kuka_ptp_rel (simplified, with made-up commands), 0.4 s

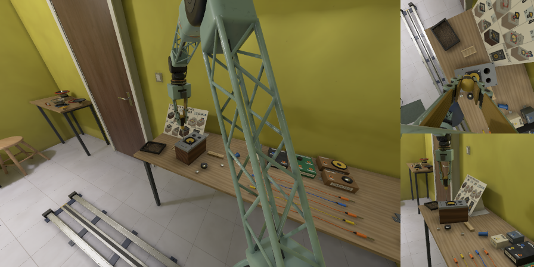R joints 3 32 85 0 63 -13, 853 -37 310, 0 0 -100, 17 -98 0, 30. Torso joints 31. Base. Head -24 32. Camera 62 174 722, 77 -34 -54, -40 -92 0

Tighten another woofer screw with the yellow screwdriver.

PTP_REL {A1 0.30, A2 -0.13, A3 0.29, A4 0.22, A5 -0.43, A6 34.55}
GRIP(22.1)
